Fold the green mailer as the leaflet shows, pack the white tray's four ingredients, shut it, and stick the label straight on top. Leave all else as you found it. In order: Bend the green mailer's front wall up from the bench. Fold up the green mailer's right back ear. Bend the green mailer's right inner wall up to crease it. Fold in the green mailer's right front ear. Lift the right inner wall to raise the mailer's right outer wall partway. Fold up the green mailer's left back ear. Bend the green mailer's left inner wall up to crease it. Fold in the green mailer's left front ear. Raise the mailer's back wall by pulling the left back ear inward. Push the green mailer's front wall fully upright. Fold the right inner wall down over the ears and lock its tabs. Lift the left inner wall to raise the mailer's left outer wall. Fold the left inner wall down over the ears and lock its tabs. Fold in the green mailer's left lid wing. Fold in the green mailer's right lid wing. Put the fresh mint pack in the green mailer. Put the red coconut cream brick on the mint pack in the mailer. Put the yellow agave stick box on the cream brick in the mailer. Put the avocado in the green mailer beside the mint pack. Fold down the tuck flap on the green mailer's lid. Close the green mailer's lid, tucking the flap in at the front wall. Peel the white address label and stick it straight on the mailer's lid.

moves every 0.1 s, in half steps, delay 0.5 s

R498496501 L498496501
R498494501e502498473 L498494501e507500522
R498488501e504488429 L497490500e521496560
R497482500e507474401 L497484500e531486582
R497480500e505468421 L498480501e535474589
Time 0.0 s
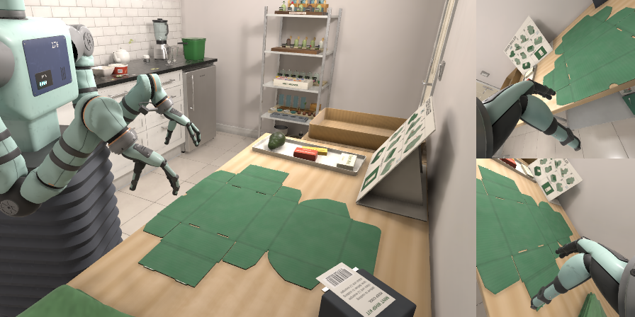C524 R456595418500600500600500496081t513490603i518589604m503590605e380600414 L458600503500600500400500504081t513510603i518411604m503410605e379600521

R497480500e501472462 L498480501e540466591
R498482501e497480490 L498482501e535466574
R498488501e499488498 L498488504e518478539
hold
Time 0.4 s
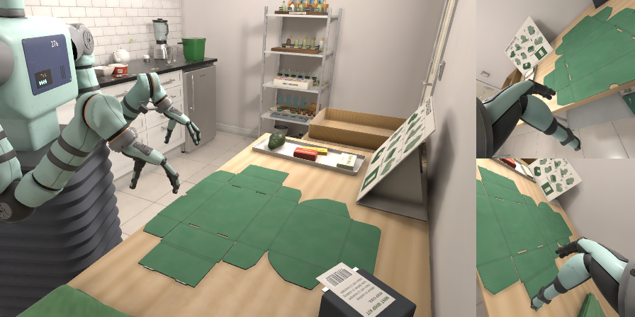C524 R456593418500600500600500496081t513490603i518589604m503590605e382597401 L458598503500600500400500504081t513510603i518411604m503410605e383599532

hold
hold
hold
hold
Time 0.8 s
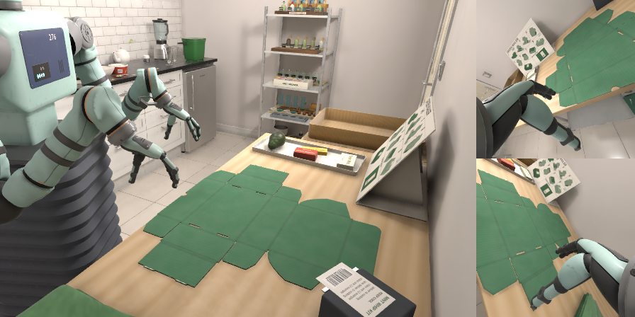C524 R457590419500600500600500496081t513490603i518589604m503590605e382593396 L458595503500600500400500504081t513510603i518411604m503410605e390592546

L497496500 B501501499
B504507490
B509517475
B515527460
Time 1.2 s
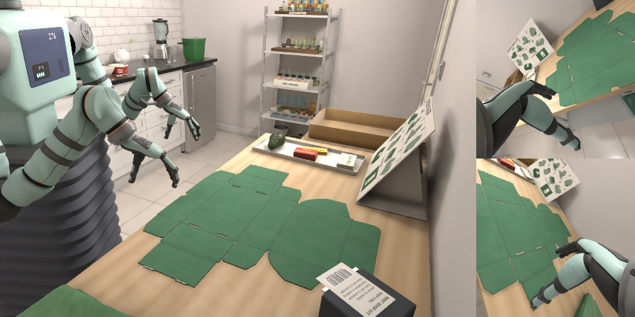C524 R456590418500600500600500496081t513490603i518589604m503590605e382593397 L458595503500600500400500504081t513510603i518411604m503410605e390592546

B521536447
B526542438
B528546433
B528546432
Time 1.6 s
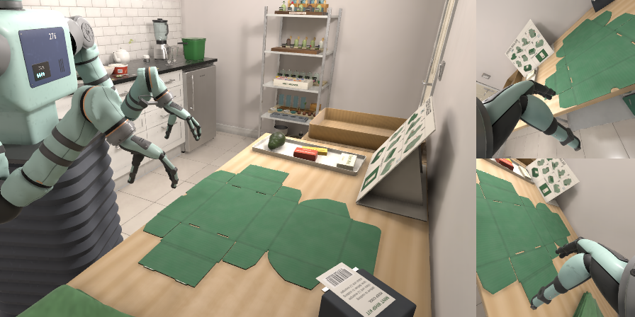C524 R456590417500600501600500493081t513490603i518589604m503590605e381593399 L460594502500600501400500507081t513510603i518411604m503410605e395592548

B527543435
B524538443
B518531454
B512521468
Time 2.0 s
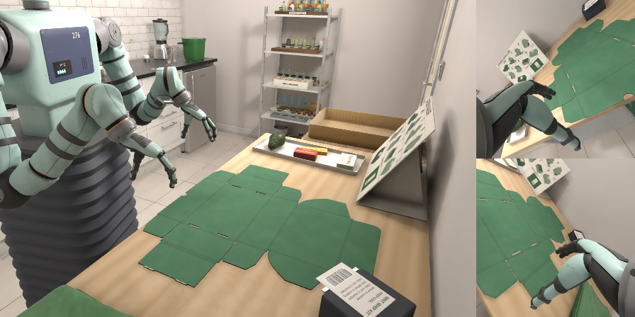C524 R457589420500600500597500475081t513490603i518589604m503590605e379593414 L476595502500600500403500525081t513510603i518411604m503410605e419592558

B506510484
hold
hold
hold
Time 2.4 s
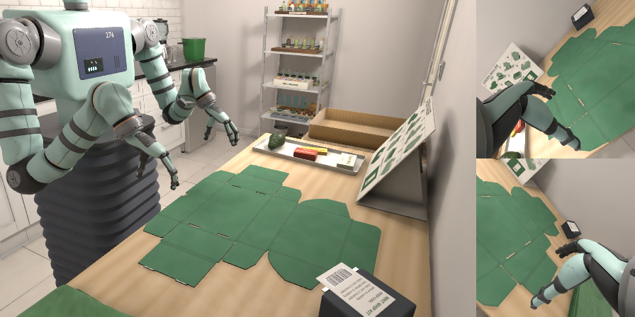C524 R458590420499600500591501458081t513490603i518589604m503590605e380593428 L492595498499600500409499542081t513510603i518411604m503410605e445592562

hold
hold
hold
Ri499500500m500492500
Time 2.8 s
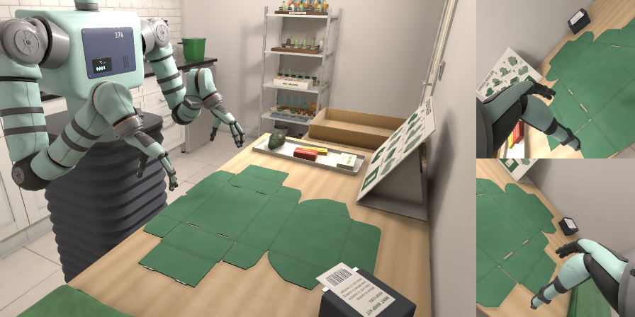C524 R457590419500600500590500456081t513490603i518589604m503590605e380593430 L493595496500600500410500544081t513510603i518411604m503410605e449593562

Ri497500500m500471494
Ri496500500m501453476
Ri496500500m502458464
Rm502477467
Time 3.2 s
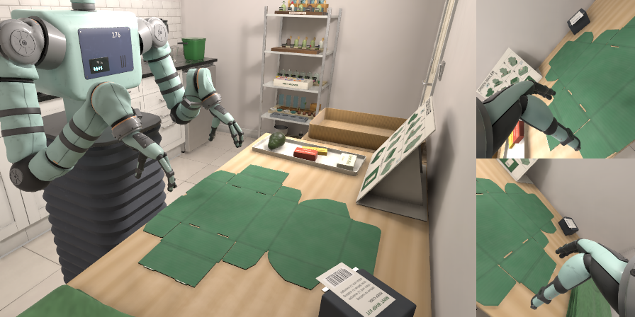C524 R458590419500600500590500456081t513490603i518589604m503590605e380593430 L494595496500600500410500544081t513510603i518411604m503410605e449592563

hold
Rm500498493
Rm500499495
R504500495500498500500t500503501i500496501 L508498504500502500500t500497501i500503501m500504500
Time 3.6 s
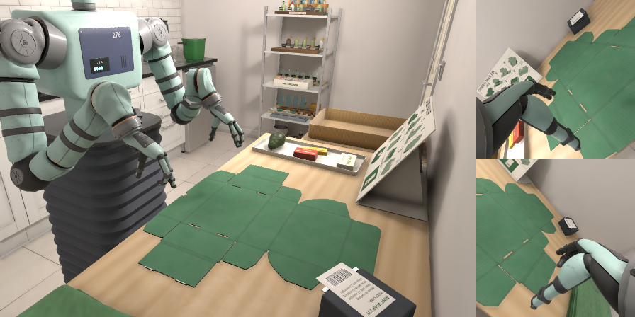C524 R457590419500600500590500456064t513490603i514589604m504544584e380593430 L493595496500600500410500544081t513510603i518411604m503410605e449592563

R522508473501494504500t500508501i500491498 L539504511502506503500t500491501i500509501m500509500
R543516451502488506500t500511497i500488492 L572510518504510505500t500488501i500511501m500512500
R558524438502484506500t500511492i500490489 L594512521502514506500t500488500i500512500m500512500
R565528430502482509500t500511488i500491488 L604512524503516508500t500489500i500510500m500512500
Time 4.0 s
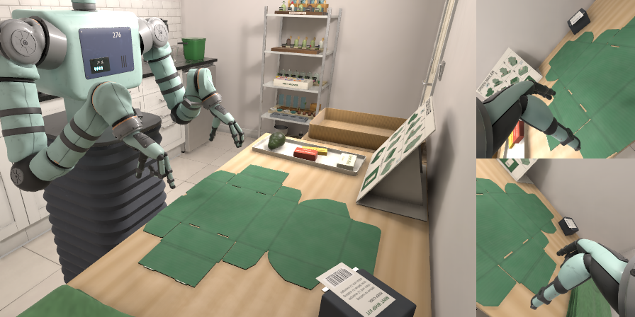C524 R457590419500600500590500456060t513489603i513588604m505537565e380593430 L493595496500600500410500544081t513510603i518411604m503410605e449592563

R566528429502482509500t500510489i500497494 L606512527505516506500t500489500i500511500m500512500
R563528431503482508500t500505493i500497496 L606512527504516505500t500493500i500503500m500502500
R557536436502482506500t500502498i500501500 L604514526502516506500t500499500m500501500
R549550442502484506500t500505500i501494498m500500499 L597524524502514506500t500497500i500503500m500503500
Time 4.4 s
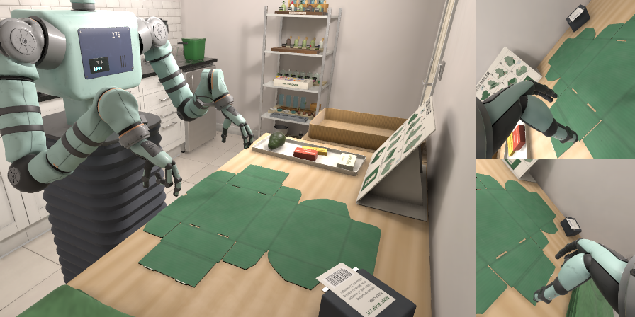C524 R466594410495600501593505463041t513501602i513573599m505536562e385589421 L507597499496600503414496551063t513499605i518423606m503422605e459588567

R532570460t500501499i500499499m500501500 L581546521502512503500t500488498i500510499m500506499
R517580479t500505499i500494498m500500499 L558564516503508500500t500501500i500500499m500501500
R504568495t500499499i500502500m500500501 L526566508502504499500t500501500i500501500m500501500
R498548501i500502501 L504552502i500498500
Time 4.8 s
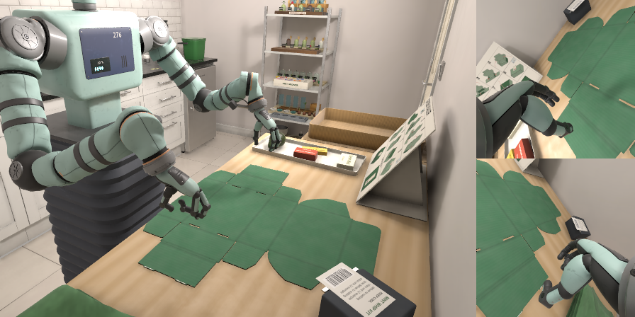C524 R480602394488599503596513477030t513510591i513569592m505536562e395580411 L531601504491599507421489561047t513490605i518430606m503430605e472579569

R497524502 L496528501
R496504501497498500500 L496506501
L497498500500500500500
R498498501500500500500 L498498501
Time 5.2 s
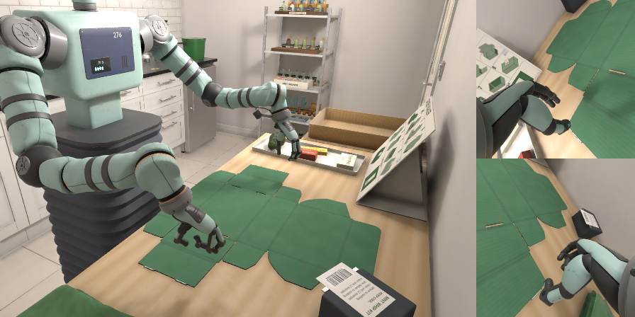C524 R485617388486599503597515480025t513513591i513565591m505537562e399579411 L545614507489599509426486565040t513487604i518434605m504433605e477575566

R498506501 L496506501
R497532500 L491532502
R496552501500498500500 L488550501500498500500
R494544502 L487542503
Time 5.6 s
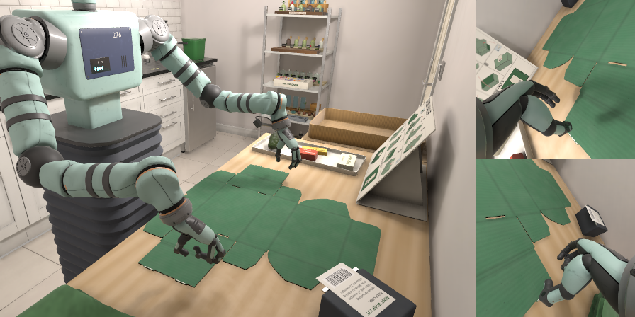C524 R485621388486599502597514481028t513511591i513567592m505536563e398579412 L544617507489599509426486565040t513487604i518434605m504434605e476576566

R491526505 L488526504
R486510508 L488510507
R480500510 L480500510
R470500513 L469500516
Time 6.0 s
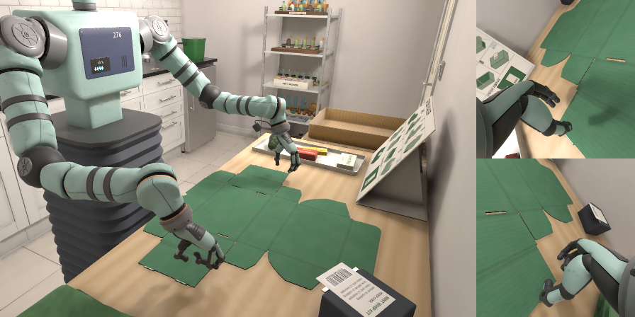C524 R484628388486599502597515481028t513511591i513568592m505536563e398580413 L543624508489599509425486565040t513487604i518434605m504434605e474578566

R467498516 L468498517
R477492510 L480492510i500502501
R492480503 L492480503
R502462499 L502462499i500501500
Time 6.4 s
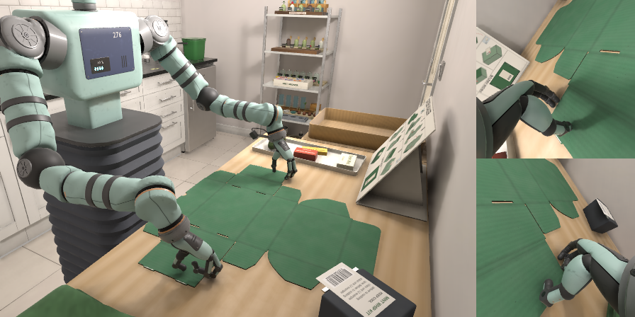C524 R482631390486599502597514482028t513511591i513568591m505536563e395582414 L540628509489599509425486565041t513487604i518433605m504434605e472579567

R500454510500500497500 L499454488500504500500
R489464549499494488500 L477468460499518498500
R477478585498490481500 L458486436497530500500
R471484603499488476500 L450492425496534498500
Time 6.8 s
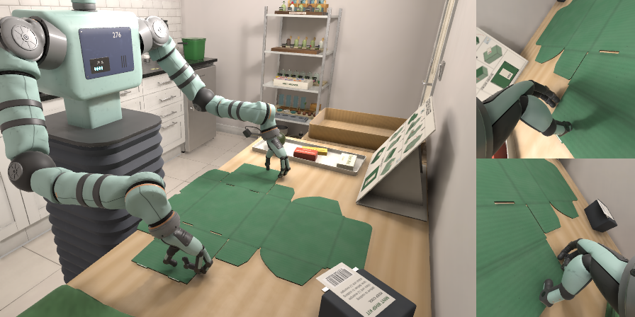C524 R478629392486599502597514482028t513511591i513568592m505536563e391584414 L536626511489599509425486565040t513487604i518435606m504434605e469581571

R472486608499486476500e440534556 L449492423496534498500
R473486606499486476500 L450492422497534500500
R475488605500486477500 L454494424497534500500
R475490605500486477500 L453496425496534498500
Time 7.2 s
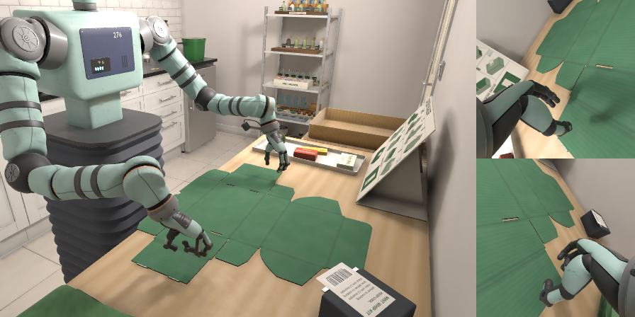C524 R476623401494600501599506485028t513511591i513568592m505536563e385587417 L532620503491599509433487573040t513487604i518435605m504434605e471580569

R471490603499488476500 L453494425496534498500
R465494602500488477500 L451492427496534498500
R460502599501490479500 L456492433496530498500
R455510595501492482500 L467494450497522500500e498498461
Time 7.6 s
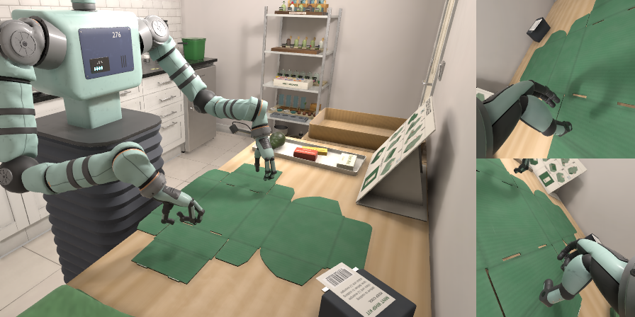C524 R471620424512599499599488496028t513511591i513568592m505536563e372593430 L522619486494599509455489588040t513487604i518435605m504434605e471580561

R454514588502494486500e440492536 L480496470498514501500
R462512569503496490500e453490521 L490496487
R473508546501498494500e467492520
R485504524500498497500e484496512
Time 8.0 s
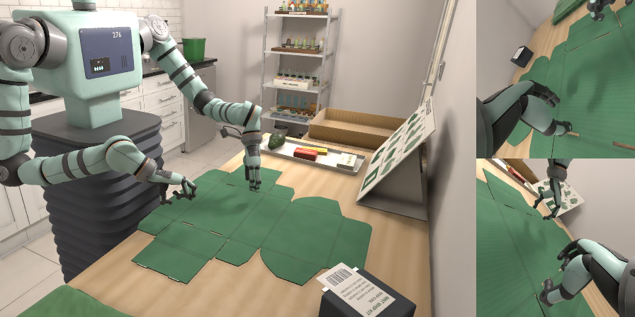C524 R465619447529596501596471504028t513511591i513568592m505536563e358595443 L512618470498600508478492597040t513487604i518435605m504434605e472579551

hold
hold
hold
hold
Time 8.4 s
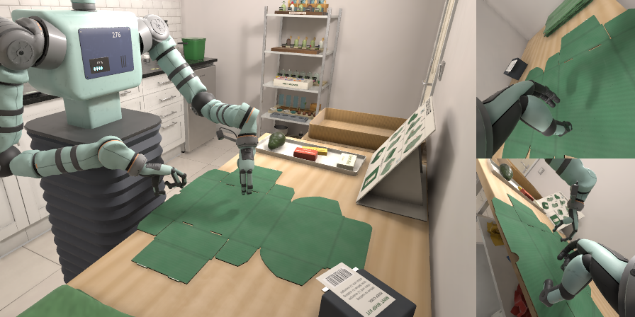C524 R457622462537593502593463506028t513511591i513568592m505536563e347593450 L509618465498600507484493598040t513487604i518435605m504434605e472579548

hold
L497494502
R497496502
hold
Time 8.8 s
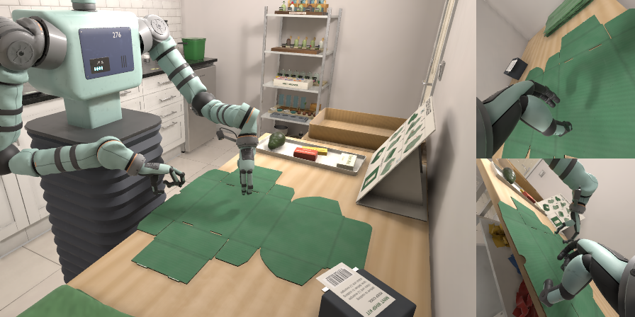C524 R457622463537593502593463507028t513511591i513568592m505536563e347593451 L509618465498600507484493598040t513487604i518435605m504434605e472579548

hold
R492522499 L496518501
R487548500500498500500 L491538502
R490548500 L491540502499498498500
R497536500 L496534501
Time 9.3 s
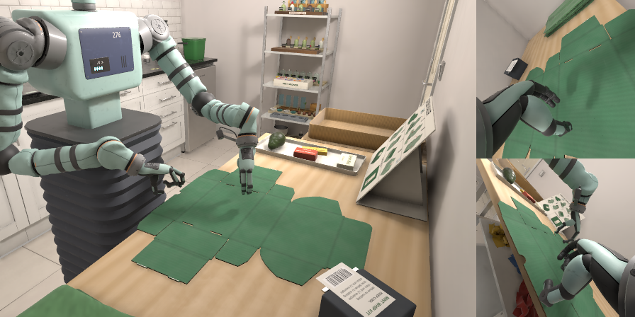C524 R457622463537593502593463507028t513511591i513568592m505536563e346593451 L509618466498600507484493598040t513487604i518435605m504434605e472579548

R509520495 L498524501
R518504491 L500516503
R515490493 L500512503
R508482497 L500510503503500500500i500498501
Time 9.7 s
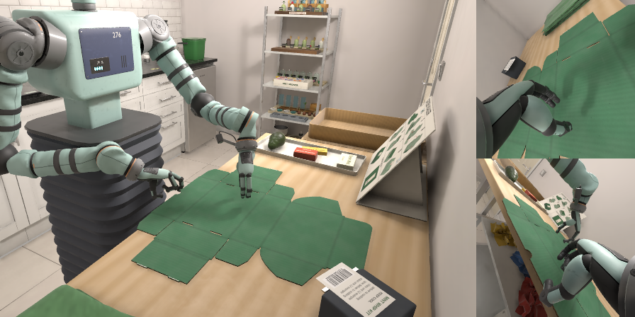C524 R455629463537593503593463508028t513511591i513568592m505536563e345593449 L508624466498600507484493598040t513487604i518435605m504434605e469581548

R506474498 Lm500498501
R508466497
R514458495499500506500 Li500497501
R520454493499500511500
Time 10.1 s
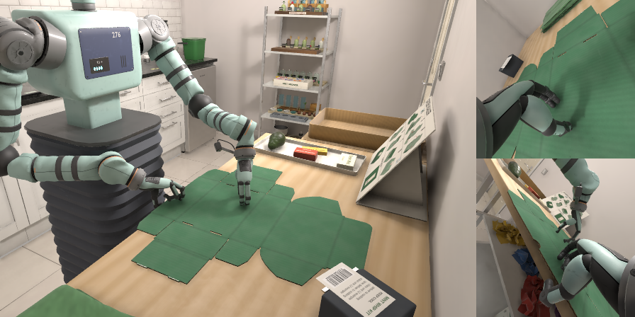C524 R457633462537593503593463508028t513511591i513568592m505536563e348594448 L508628465499600506483494598039t513487604i518436605m504435605e469581548

R529456488499500516500t499501499e550508479 Lm500498501
R538460484499500518500t498502499e564508466 Li501496501
R545466480499500518500e574506468
R551474478499500518500e581504468 Li502496501m500499500
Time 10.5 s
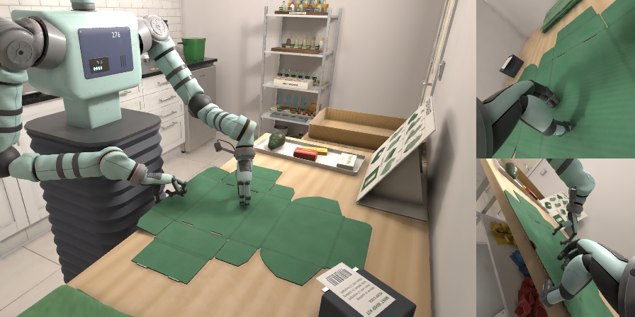C524 R459627461536593503593464508030t514510591i513568592m505536563e350594448 L508627465499600505483495598039t513487604i517436605m503435605e469581548

R555482476499500518500e586498461
R555486476498500517500t498503499e582492465 Li502496501
R553492477499500511500e570488466
R551500478499500506500t498503499e556486472
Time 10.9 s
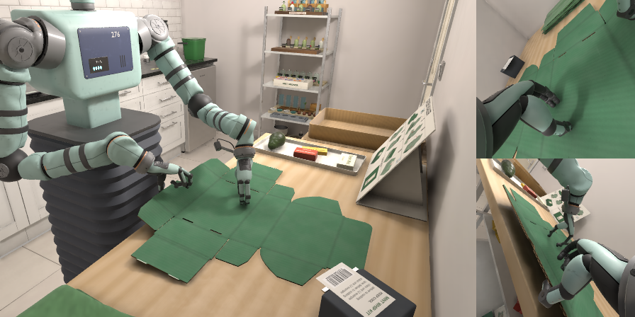C524 R464619459526597502596474508030t514510591i513568592m505536563e362596442 L508627465499600505483495598040t513487604i517435605m503434606e469581548

R544510479 Lm499500500
R539514482 Li501496500
R532516486
R521512489 Li501495500m500501500
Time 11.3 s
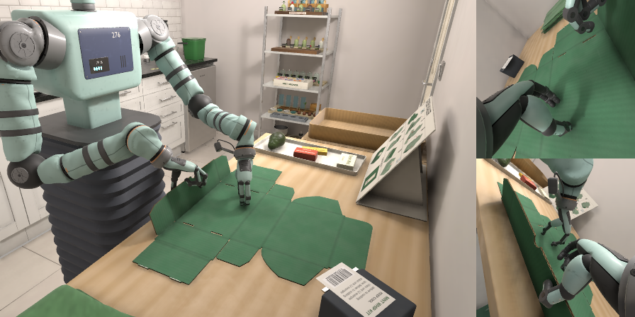C524 R475616454514599501599486508029t513510591i513568592m505536563e378594435 L508627465499600505483495598040t513487604i518435606m504433605e469581548

R506502495t499501499
R494492502
R477484510
R464478515
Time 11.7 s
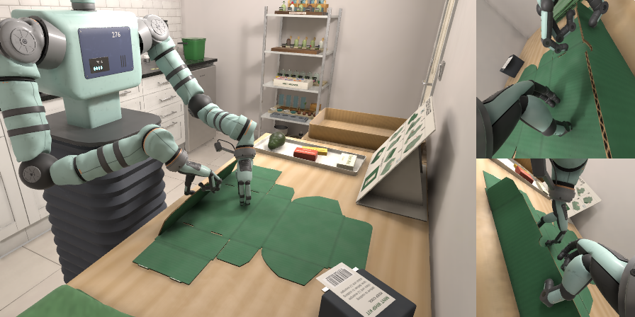C524 R483618450512599501599488508028t512512590i513568592m505536563e386592432 L508628466499600505483495598041t513487604i518435605m503433605e469581548

R459472516500496500500t500499500 Lm500501501
R460464513500494500500
R457460510500494500500
R462462504501492502500t500499500 Lm500502501
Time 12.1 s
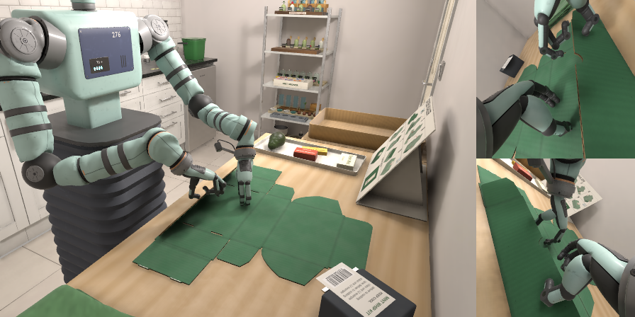C524 R484618449512599501599488508027t512512590i513568592m505536563e385593432 L508628465499600505483495598041t513487604i518435605m503434605e469581548

R493472465500484503500
R527480424498476501500
R544486403500472500500 Lm501502501
R549492399501472502500t501500500
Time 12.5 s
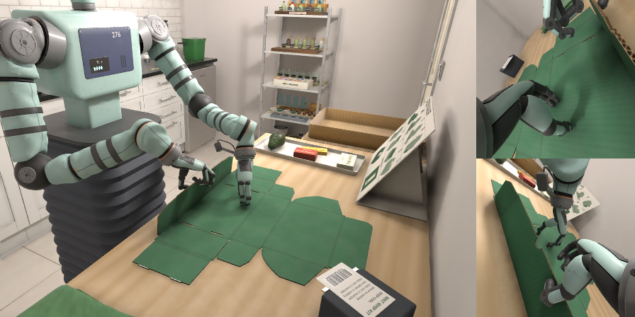C524 R475612453513599501599487511028t512512590i513568592m505536563e378594432 L508628465499600505483495598040t513487604i518435605m503434605e469581548

R551504403500474500500e541456438
R552514407502474499500e545462457
R552522410502474499500e552462470 Li500494501
R553526411499476498500e564462481
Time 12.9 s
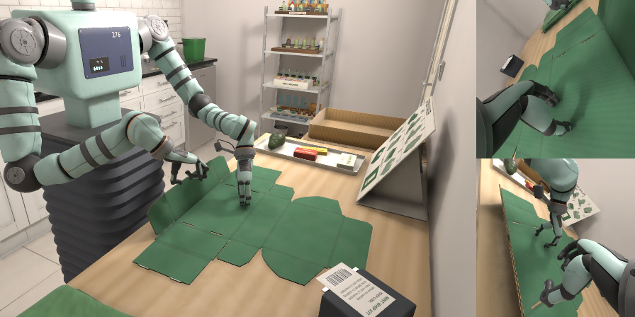C524 R476606442512599502596488524028t512511590i513568592m505536563e382588418 L508628465499600505483495598041t513487604i518434605m503434605e469581548

R553540419497478500500
R550552431497484500500
R541554455497492500500
R527550479 Li499494500
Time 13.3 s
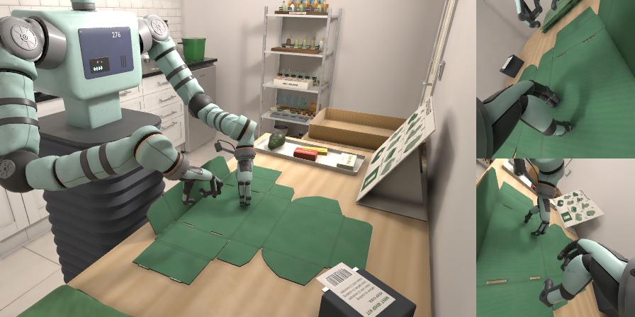C524 R487609421510599506589488544028t513511590i513568592m505536563e393578407 L508628465499600505483495598040t513487604i518435605m503435605e469582548

R514530495
Li499493500
hold
R498500501500500500500
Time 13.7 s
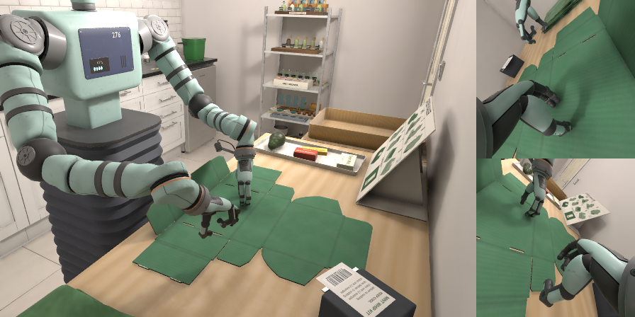C524 R498618404510599507582487556028t513511590i513568592m505536563e409570408 L508627465499600505483495598040t513487604i518435606m503435605e469582548

hold
hold
hold
hold
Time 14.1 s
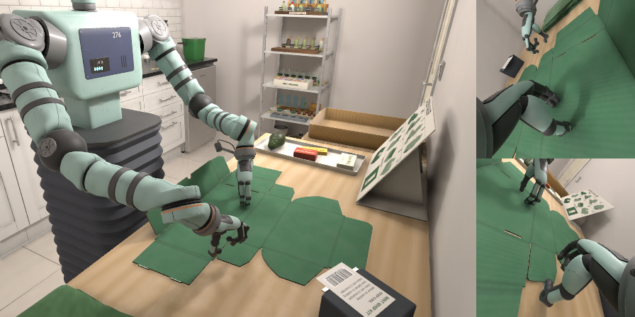C524 R501624402510599506582488556028t513511590i513568592m505536563e413569410 L508628465499600505483495598040t513487604i518434605m503435605e469582548

R503520500500498500500 Lm501500500
R507540500500496500500 Li500495500
R507534502 Li500495501
R502522503
R503512508 Lm500500501
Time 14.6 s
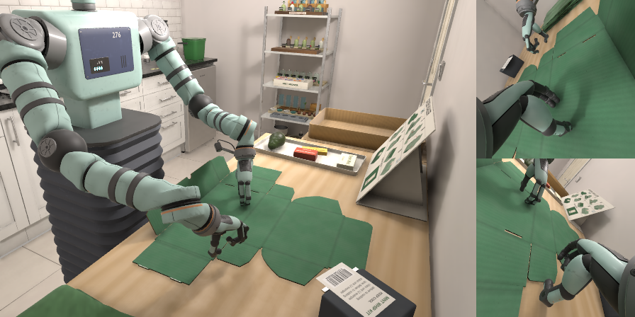C524 R501624402510599507582488556028t513511590i513568592m505536563e413569410 L508628465499600505483495598041t513487604i518434605m503435605e469582548

R504504512
R504502515 Li501496500m499500500
R505500514 L500512503i501497500
R504492512t501500500
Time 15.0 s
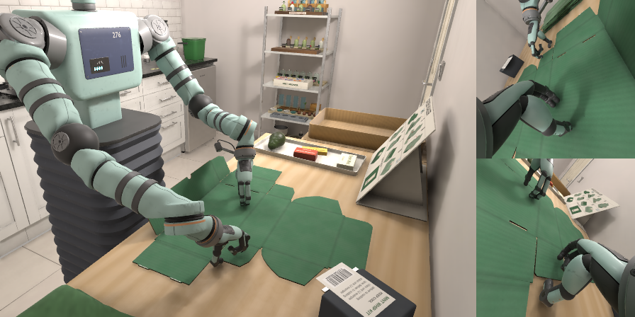C524 R502631402510599507581487558028t513511590i513568592m505536563e420566413 L508627465499600505483495598041t513487604i517434605m504435605e469582548

R503484510
R505474509t503501500
R504468512t503502499 Lm500498500
R505464516
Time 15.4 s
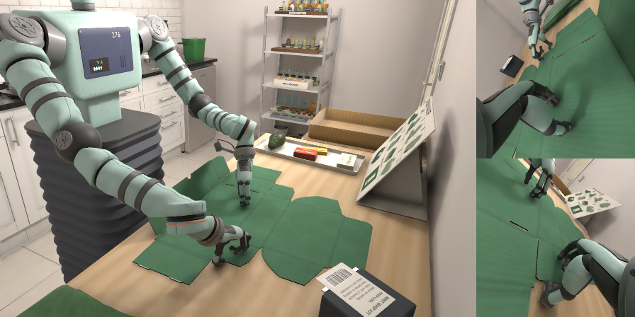C524 R503631404510599506581488558029t512510591i513568592m505536563e420566414 L508628465499600505483495598040t513487604i517434605m504435605e469582548

R509460521t504503499 Li502496501
R512458529 Lm500498501
R514458537t505504498
R518462547
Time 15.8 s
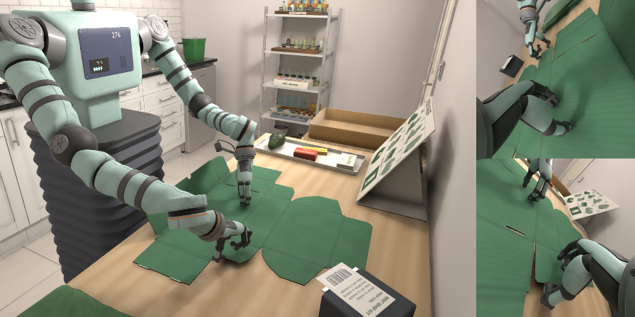C524 R503627404510599506581488558031t511509591i513568592m505536563e417568412 L508628465499600505483495598040t513487604i517434605m503435605e469582548

R523472553 Li502495501
R524490557
R525508559 Li502495501
R523526556
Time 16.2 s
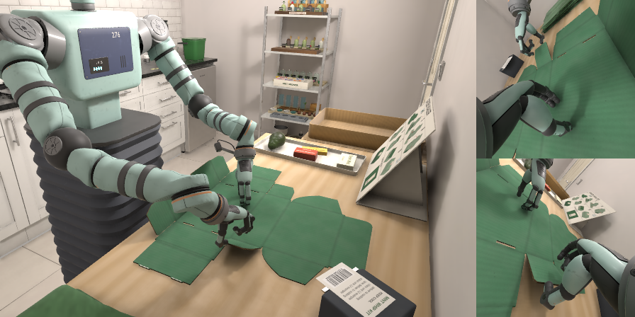C524 R505618409510599506581488558030t511510591i513568592m505536563e415568411 L508628465499600505483494598040t513487604i517435605m504434605e469582548

R519538548t502497501 Li502496500
R520538543t501495501 Lm499502500
R519524541t500496501
R514524537t499497501
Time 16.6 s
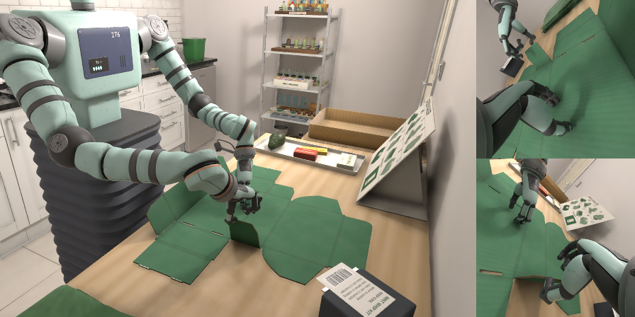C524 R510613420510599506581488558024t514516589i513568592m505536563e418568414 L508627466499600505483495598042t513487604i518434606m504433605e469581548

R510526530t498498500
R509528521t498499500 Li501495501
R505526516
R502518509t499500500
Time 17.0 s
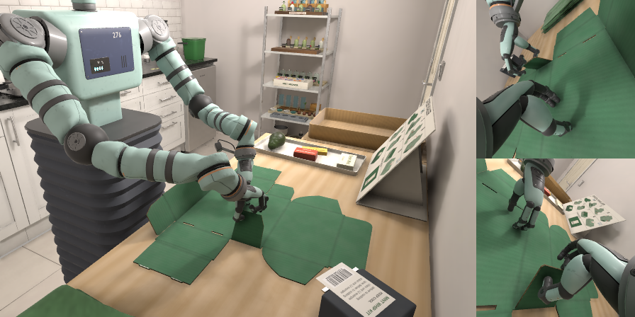C524 R515621430510599507581488558028t516512590i513568592m505536563e422569421 L508628465499600505483495598040t513488604i518435605m503435605e469582548

Rt499500500 Li500495500
R497484492
R493462480 Lm500501500
R485456471t499501500 Lm501501501
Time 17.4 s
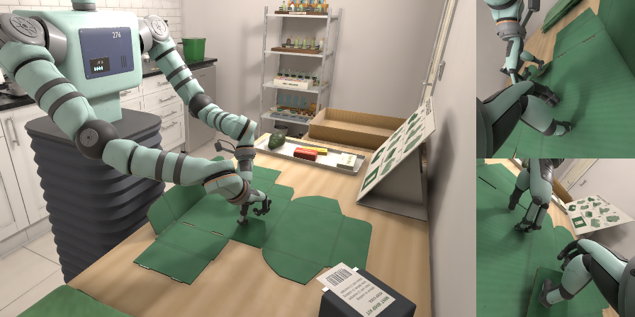C524 R517627435510599507581488558030t514510591i513568592m505536563e426568426 L508628465499600505483495598041t513488604i518434605m503434605e469582548

R482460466
R481458462500498500500
R480454460500494500500 Li500495501
R478452461501492502500t501500500
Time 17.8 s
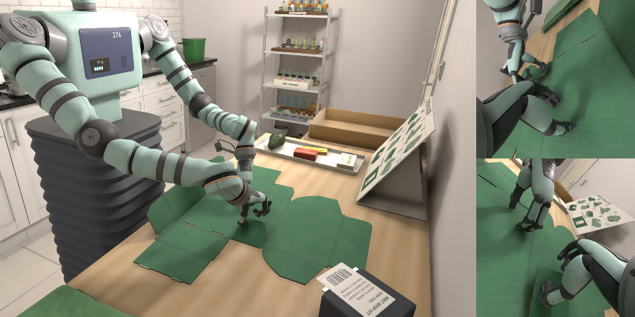C524 R517624433510599506581488558030t513510591i513568592m505536563e424568424 L508628465499600505483495598041t513488604i518434605m503434605e469582548

R474456460501492502500
R456470453500490500500 Li500495501
R437486445500486500500
R428496442500486500500
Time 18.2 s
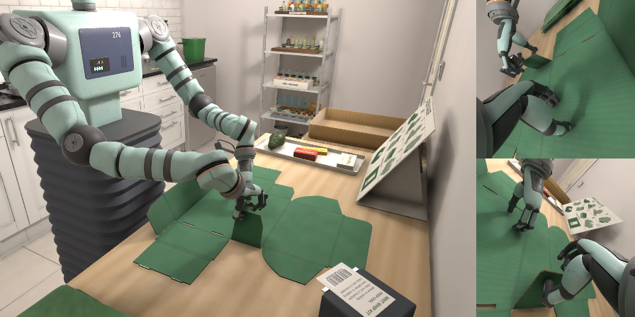C524 R512615425510599506580488559029t512511591i513568592m505536563e419569417 L508628465499600505483495598041t513488604i518434605m503434605e469582548

R426502443501484502500
R424516450501482502500
R425528455500480500500 Lm501500500
R425536459498478501500
